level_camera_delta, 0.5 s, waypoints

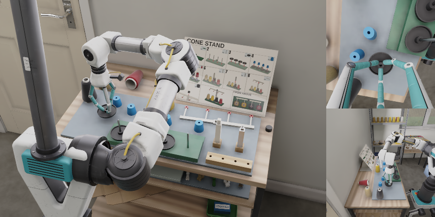R -273 1044 1147, 1 100 1, -57 1 -82, 15, tips 0 -13 199, 12 8 199, -13 8 200. Base. Camera 1103, -3 68 74, 100 4 0

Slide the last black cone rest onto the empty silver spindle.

R656420405500500500485t500508497i489493496m511493496 B500500500
